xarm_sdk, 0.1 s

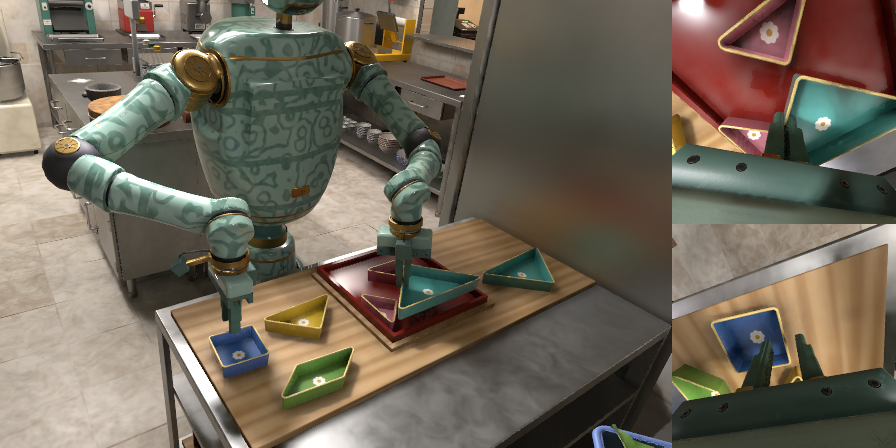R 393 -358 69, 0 0 -100, -98 22 0, 30. L 511 -1 82, 9 6 -99, 80 60 10, 3. Base. Camera 1041 -746 681, -63 62 -47, 67 74 8
right.set_servo_cartesian([392.7, -357.9, 69.3, 179.8, 0.2, -102.6])
right.set_gripper_position(229)
left.set_servo_cartesian([510.8, -1.5, 81.9, 174.1, 0.4, 126.7])
left.set_gripper_position(24)
base.move(0.0, 0.0, 0.0)

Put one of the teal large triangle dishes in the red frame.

right.set_servo_cartesian([392.1, -357.9, 56.8, 179.8, -0.3, -103.1])
left.set_servo_cartesian([511.1, -1.7, 68.4, 173.7, 0.4, 126.8])
left.set_gripper_position(0)
